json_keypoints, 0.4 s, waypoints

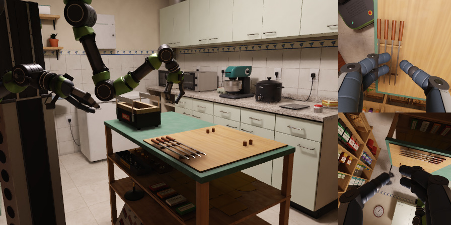R 439 -83 288, 53 60 -60, -84 41 -34, 15, tips 0 -17 145, 12 16 146, -12 16 147. L 472 419 236, -6 -10 -99, 47 88 -11, 16, tips 0 17 146, 12 -15 146, -12 -16 146. Base. Camera 1097 -708 440, -49 85 -20, 87 50 -2
{"right": {"points": [375.0, -154.1, 360.0, 453.9, -89.9, 294.0, 424.1, -75.4, 281.9], "thumb": [0.0, -16.7, 145.0], "index": [11.5, 15.8, 146.4], "middle": [-11.5, 15.7, 146.8]}, "left": {"points": [479.3, 430.8, 355.2, 480.8, 434.3, 234.0, 464.2, 403.2, 238.1], "thumb": [0.0, 17.0, 145.7], "index": [11.5, -15.2, 146.2], "middle": [-11.5, -15.9, 146.3]}, "base": [0.0, 0.0, 0.000]}

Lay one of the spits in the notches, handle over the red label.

{"right": {"points": [375.0, -153.8, 359.9, 454.2, -89.7, 294.1, 424.0, -74.9, 281.8], "thumb": [0.0, -16.8, 144.9], "index": [11.5, 15.4, 146.3], "middle": [-11.5, 15.6, 146.9]}, "left": {"points": [504.2, 417.8, 304.1, 504.9, 419.7, 183.1, 490.1, 392.1, 186.7], "thumb": [0.0, 12.6, 144.9], "index": [11.5, -14.0, 146.0], "middle": [-11.5, -13.7, 146.1]}}
